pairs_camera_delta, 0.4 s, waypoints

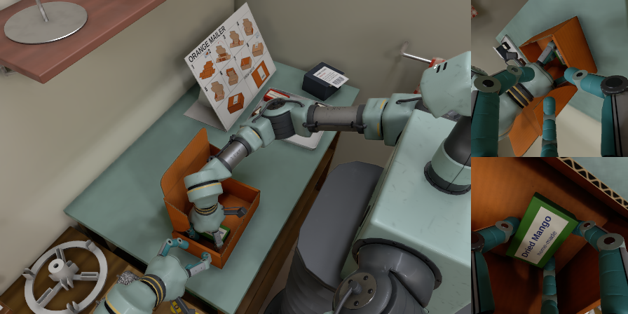R -73 219 1005, 1 65 76, -47 68 -57, 66, tips 0 -49 147, 32 19 151, -32 18 152. L -100 229 819, 38 -14 92, -29 92 26, 44, tips 0 30 146, 26 -15 147, -26 -15 146. Base. Camera 933, -1 -64 -76

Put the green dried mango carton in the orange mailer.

R: position x=+1 y=+1 z=+1 grip=+12 thumb thumb_x=+0 thumb_y=-9 thumb_z=-1 index index_x=+5 index_y=+3 index_z=+0 middle middle_x=-5 middle_y=+3 middle_z=+0 | L: position x=+1 y=+0 z=-1 rotation rx=-0.1 ry=-0.3 rz=-0.3 grip=-1 thumb thumb_x=+0 thumb_y=+0 thumb_z=+0 index index_x=+0 index_y=+0 index_z=+0 middle middle_x=+0 middle_y=+0 middle_z=+0 | base forward=+0 left=+0 turn_left=+0.0
